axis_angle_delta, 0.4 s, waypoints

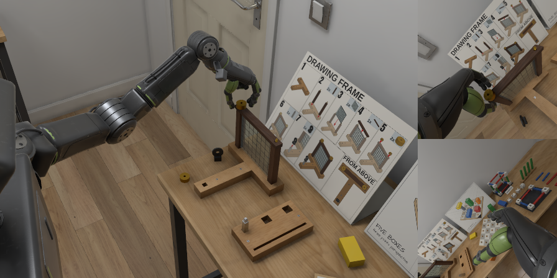R 470 -267 349, 46 81 -37, 78 -57 -26, 96, tips 15 -12 123, 21 106 124, 4 106 125, -13 107 122, -28 104 102. L 635 461 196, 0 0 -100, -100 7 0, 38, tips 16 -21 124, 23 -74 126, 6 -74 125, -10 -41 60, -22 -40 55. Base. Camera 200 -534 1052, 24 70 -68, 94 -33 -1

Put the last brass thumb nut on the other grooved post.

right position: 0.0 0.0 0.0; rotation: -0.53 -0.85 0.06 0.1
left position: -4.4 -1.2 3.1; rotation: 0.03 0.00 1.00 3.7; gripper: 4.6; thumb: -0.1 0.5 0.0; index: 0.1 -0.4 0.0; middle: 0.0 -0.4 0.0; ring: 0.0 0.1 0.6; little: 0.1 0.1 0.5
base: 0.0 0.0 0.0
